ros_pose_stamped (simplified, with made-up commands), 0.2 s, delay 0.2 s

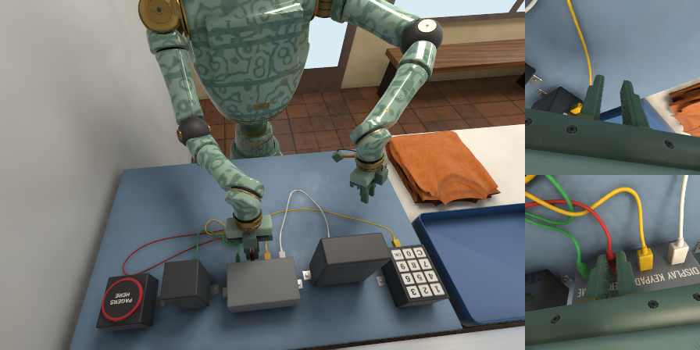R 605 -169 48, 32 -7 -95, 22 98 0, 11. L 553 200 86, 26 15 -95, -48 88 1, 23. Base. Camera 830 -195 709, -57 16 -80, 29 96 -2
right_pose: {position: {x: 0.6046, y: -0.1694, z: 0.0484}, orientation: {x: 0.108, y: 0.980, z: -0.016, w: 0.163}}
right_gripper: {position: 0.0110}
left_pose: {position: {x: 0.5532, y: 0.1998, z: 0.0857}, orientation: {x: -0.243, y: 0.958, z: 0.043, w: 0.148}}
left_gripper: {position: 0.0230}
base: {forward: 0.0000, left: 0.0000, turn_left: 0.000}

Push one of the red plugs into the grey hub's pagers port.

right_pose: {position: {x: 0.6109, y: -0.1700, z: 0.0480}, orientation: {x: 0.108, y: 0.980, z: -0.013, w: 0.165}}
right_gripper: {position: 0.0000}
left_pose: {position: {x: 0.5535, y: 0.1998, z: 0.0853}, orientation: {x: -0.243, y: 0.958, z: 0.043, w: 0.147}}
